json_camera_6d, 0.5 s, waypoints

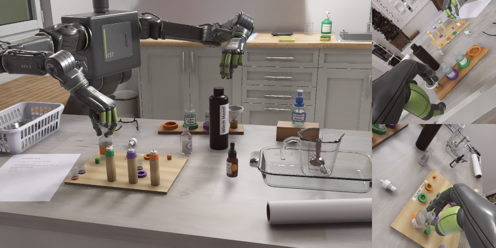R -236 21 1255, 2 94 33, 98 4 -17, 10, tips 15 33 125, 24 59 126, 7 57 126, -10 40 66, -21 39 59. L 151 -176 1568, -5 99 14, 37 -11 92, 46, tips 15 -16 124, 24 -77 125, 6 -77 125, -10 -41 66, -21 -39 60. Base. Camera 512, -3 -95 -32
{"right": {"position": [-0.236, 0.021, 1.255], "rotation": [0.176, -0.325, 0.929, 0.984, 0.043, -0.171], "gripper": 0.010, "thumb": [0.015, 0.033, 0.125], "index": [0.024, 0.059, 0.126], "middle": [0.007, 0.057, 0.126], "ring": [-0.010, 0.040, 0.066], "little": [-0.021, 0.039, 0.059]}, "left": {"position": [0.151, -0.176, 1.568], "rotation": [-0.927, -0.097, 0.363, 0.372, -0.108, 0.922], "gripper": 0.046, "thumb": [0.015, -0.016, 0.124], "index": [0.024, -0.077, 0.125], "middle": [0.006, -0.077, 0.125], "ring": [-0.010, -0.041, 0.066], "little": [-0.021, -0.039, 0.060]}, "base": [0.000, 0.000, 0.000]}

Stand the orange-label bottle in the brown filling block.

{"right": {"position": [-0.226, -0.006, 1.256], "rotation": [0.174, -0.327, 0.929, 0.985, 0.043, -0.169], "gripper": 0.000, "thumb": [0.017, 0.054, 0.117], "index": [0.022, 0.048, 0.121], "middle": [0.005, 0.047, 0.121], "ring": [-0.010, 0.040, 0.061], "little": [-0.020, 0.040, 0.055]}, "left": {"position": [0.152, -0.176, 1.568], "rotation": [-0.927, -0.097, 0.363, 0.372, -0.108, 0.922], "gripper": 0.046, "thumb": [0.015, -0.017, 0.124], "index": [0.024, -0.077, 0.125], "middle": [0.006, -0.077, 0.125], "ring": [-0.010, -0.040, 0.066], "little": [-0.021, -0.039, 0.060]}, "base": [0.000, 0.000, 0.000]}
